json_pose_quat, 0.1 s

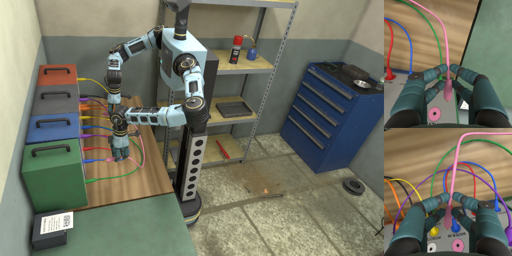R 393 27 1073, 4 -1 -100, 25 97 0, 2, tips 19 -3 128, 19 15 129, -19 13 131, -19 -12 130. L 418 363 1069, 6 0 -100, -16 99 -1, 1, tips 19 10 129, 19 -7 129, -19 -12 131, -19 14 132. Base. Camera 519 1255 1916, -35 -72 -60, -93 35 13
{"right": {"position": [0.393, 0.027, 1.073], "rotation": [0.018, 0.125, 0.992, -0.002], "gripper": 0.002, "thumb": [0.019, -0.003, 0.128], "index": [0.019, 0.015, 0.129], "middle": [-0.019, 0.013, 0.131], "ring": [-0.019, -0.012, 0.130]}, "left": {"position": [0.418, 0.363, 1.069], "rotation": [0.030, -0.082, 0.996, -0.002], "gripper": 0.001, "thumb": [0.019, 0.010, 0.129], "index": [0.019, -0.007, 0.129], "middle": [-0.019, -0.012, 0.131], "ring": [-0.019, 0.014, 0.132]}, "base": [0.000, 0.000, 0.000]}

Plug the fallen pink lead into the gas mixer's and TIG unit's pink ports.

{"right": {"position": [0.430, 0.017, 1.069], "rotation": [0.023, 0.018, 1.000, 0.000], "gripper": 0.000, "thumb": [0.019, 0.017, 0.114], "index": [0.019, -0.021, 0.105], "middle": [-0.019, -0.027, 0.101], "ring": [-0.019, 0.027, 0.102]}, "left": {"position": [0.451, 0.345, 1.063], "rotation": [0.037, -0.039, 0.999, -0.005], "gripper": 0.000, "thumb": [0.019, -0.015, 0.114], "index": [0.019, 0.029, 0.102], "middle": [-0.019, 0.028, 0.101], "ring": [-0.019, -0.029, 0.100]}}
